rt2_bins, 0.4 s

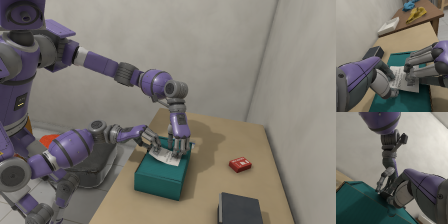R 583 8 103, 82 -1 -57, 57 -1 82, 8, tips 15 35 124, 21 58 125, 4 58 124, -12 57 121. L 643 26 94, -12 -2 -99, -57 82 5, 30, tips 15 -24 125, 21 -69 126, 4 -69 125, -12 -70 122. Base. Camera 742 -653 591, -17 88 -45, 97 22 8

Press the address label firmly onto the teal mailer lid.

0 128 128 128 128 128 128 205 128 126 129 128 129 129 128 129 128 128 129 128 128 128 125 128 128 128 175 128 128 128 128 128 128 128 128 128 128 128 128 128 128 128
